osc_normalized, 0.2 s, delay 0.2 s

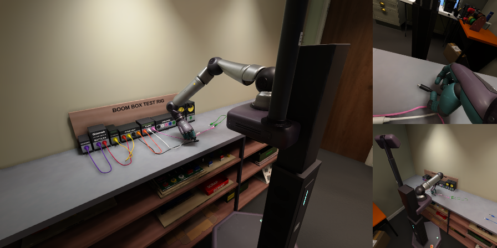R 439 115 26, -8 -33 -94, -97 23 0, 10, tips 17 29 106, 18 64 108, 7 43 74, -10 41 66, -22 39 60. Base. Camera -310 692 515, 75 -53 -38, -59 -81 -3

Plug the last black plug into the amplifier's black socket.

[-0.003, -0.015, -0.071, -0.001, 0.002, 0.021, 0.79, 0.000, 0.000, 0.000, 0.000, 0.000, 0.000, 0.000, 0.000, 0.000, 0.000, 0.000, 0.000, 0.000, 0.000, 0.000, 0.000, 0.000, 0.000]
